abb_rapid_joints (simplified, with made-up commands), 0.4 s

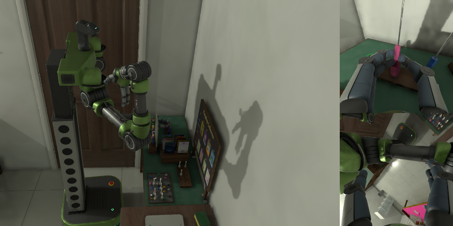R joints 58 78 109 4 108 -3, 188 -405 1503, -23 36 -90, 56 -71 -43, 126, tips 0 -75 146, 12 74 147, -12 74 147. L joints 12 -2 71 100 -43 -14, 631 254 794, 97 17 -20, 17 -99 0, 5, tips 0 12 145, 12 -11 147, -12 -10 146. Torso joints 631. Base. Camera 151 -1526 2165, 22 80 -56, 97 -20 9
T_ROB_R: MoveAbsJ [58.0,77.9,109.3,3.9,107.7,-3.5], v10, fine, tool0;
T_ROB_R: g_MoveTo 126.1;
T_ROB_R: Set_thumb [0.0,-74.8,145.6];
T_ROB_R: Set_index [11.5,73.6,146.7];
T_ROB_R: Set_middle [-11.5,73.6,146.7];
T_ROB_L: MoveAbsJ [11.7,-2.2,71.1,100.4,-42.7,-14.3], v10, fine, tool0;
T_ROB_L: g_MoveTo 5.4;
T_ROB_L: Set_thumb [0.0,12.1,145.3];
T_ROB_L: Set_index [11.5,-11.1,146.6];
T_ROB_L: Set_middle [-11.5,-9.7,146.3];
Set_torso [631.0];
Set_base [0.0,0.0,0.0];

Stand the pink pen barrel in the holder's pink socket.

T_ROB_L: MoveAbsJ [11.7,-2.1,70.9,100.6,-42.7,-14.6], v10, fine, tool0;
T_ROB_L: g_MoveTo 12.5;
T_ROB_L: Set_thumb [0.0,15.1,144.4];
T_ROB_L: Set_index [11.5,-14.3,145.8];
T_ROB_L: Set_middle [-11.5,-13.2,146.0];
Set_base [0.2,0.1,0.0];
